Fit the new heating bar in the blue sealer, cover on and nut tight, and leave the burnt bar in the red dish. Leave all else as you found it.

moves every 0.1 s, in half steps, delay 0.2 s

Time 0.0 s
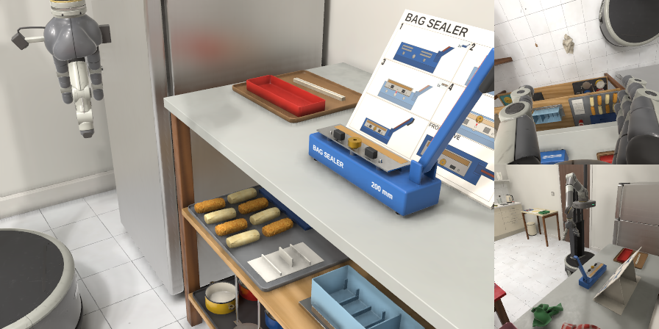C527 R426602501500600500471500596152t500408676i530590678m500590678r470590678e365461533

hold
B500500495
B500500483
B500500467
R497500496 B500500453
B501500442
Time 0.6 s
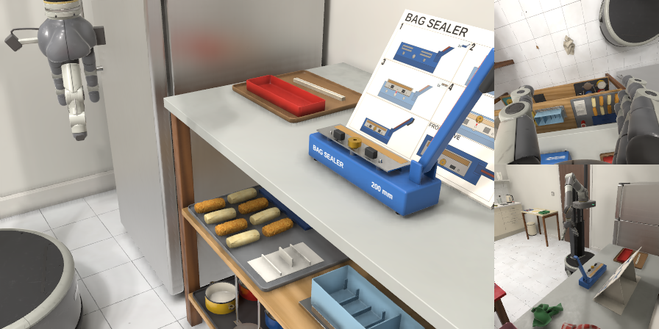C527 R421602494500600500476500597152t500408676i530590678m500590678r470590678e362461529

B501500435
R500500500 B500500433
B500500435
B501500441
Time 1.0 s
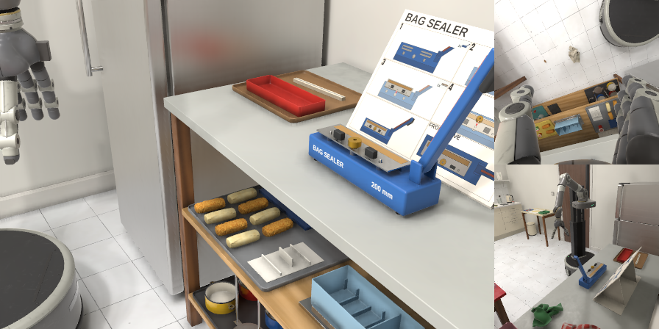C527 R400602471500600500495500600152t500408676i530590678m500590678r470590678e349461517

B501500451
B500500464
B500500480
R502498502 B502500490
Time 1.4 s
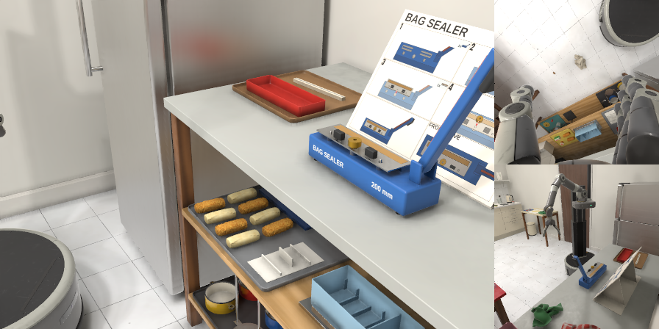C527 R380602456500600500511500599152t500408676i530590678m500590678r470590678e337461509

B510500486
B523499471
R500502498 B534499456
B542498445
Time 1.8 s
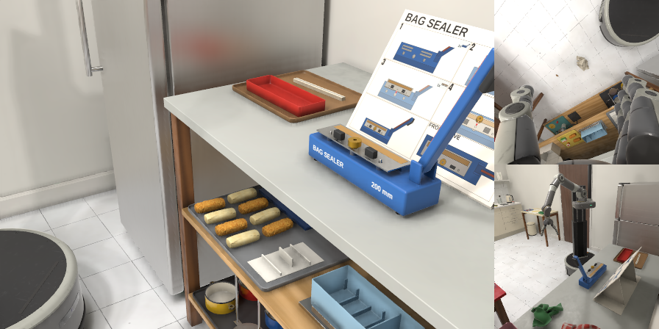C527 R377601451500600500517500599152t500408676i530590678m500590678r470590678e337461506

B547497437
R498500498 B549497434
B548497438
B544498443
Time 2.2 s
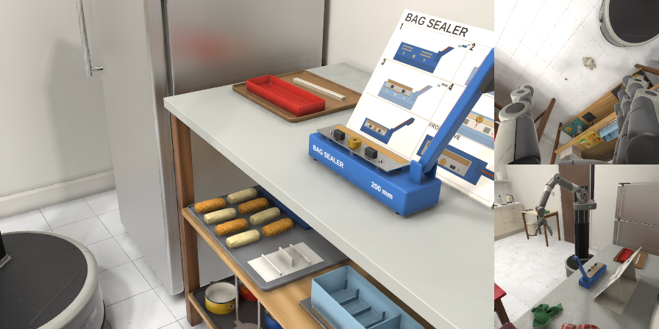C527 R369601433500600500535500594152t500408676i530590678m500590678r470590678e340461495

B536498453
B525499467
R499498503 B512500484
R503498503 B507500501
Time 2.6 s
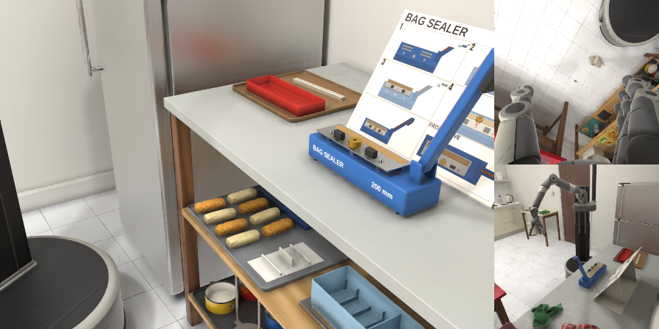C527 R361602420500600500548500588152t500408676i530590678m500590678r470590678e341461485

B513500517
B526501534
R509502497 B538501549
R510502499 B547502558
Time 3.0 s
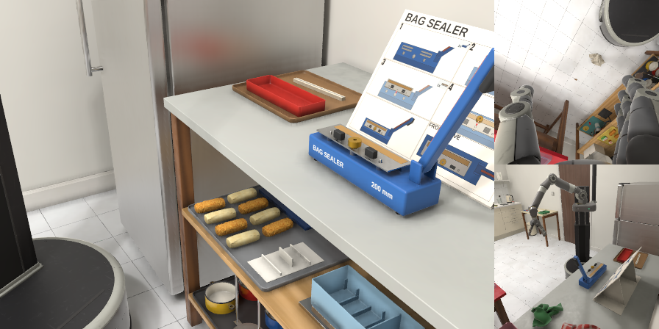C527 R374601419501600500544500590152t500408676i530590678m500590678r470590678e351461483

B551503565
B553503568
R502500502 B551503563
B545502556
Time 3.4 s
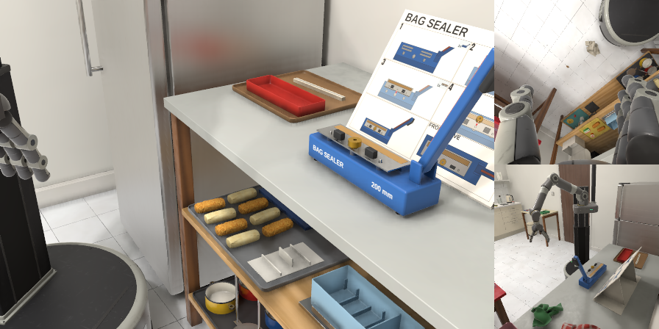C527 R425602421500600500526500597152t500408676i530590678m500590678r470590678e390461479

B536502545
R492496500 B524501531
R494498500 B511500513
R490498498
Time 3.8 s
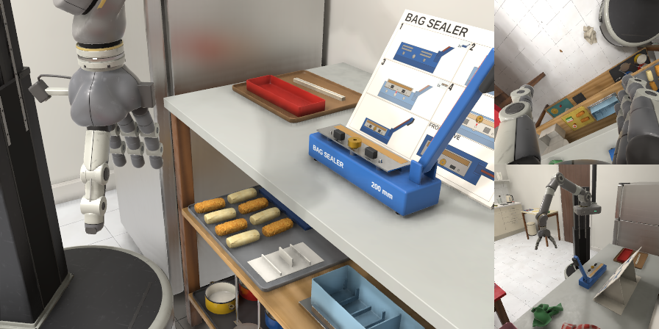C527 R462602429500600500512500599152t500408676i530590678m500590678r470590678e419461482

hold
hold
hold
R500500500i500501499r500501499
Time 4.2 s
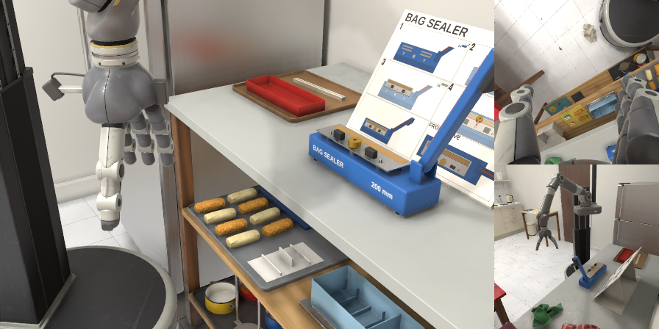C527 R462601429500600500511500599152t500408676i530590678m500590678r470590678e419461482

Ri500509496r500509496
Ri500517491r500517491
Ri500526485r500526485
Ri500521487r500521487
